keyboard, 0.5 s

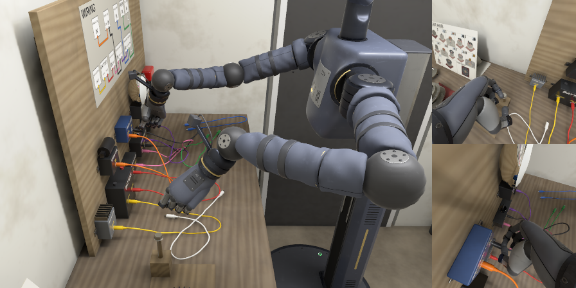R -260 592 1088, -42 83 -38, 1 42 91, 0, tips 17 40 106, 20 50 107, 7 44 67, -10 41 59, -21 41 54. L -91 550 667, -25 85 47, 71 -17 68, 10, tips 17 -29 106, 17 -65 108, 7 -43 74, -10 -40 66, -21 -39 59. Base. Camera 781, 1 51 86, 100 -1 0

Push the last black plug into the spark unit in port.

R> a4 thumb 0 1 -1 index 0 -1 -1 middle 0 1 -2 ring 0 1 -2 little -1 1 -3
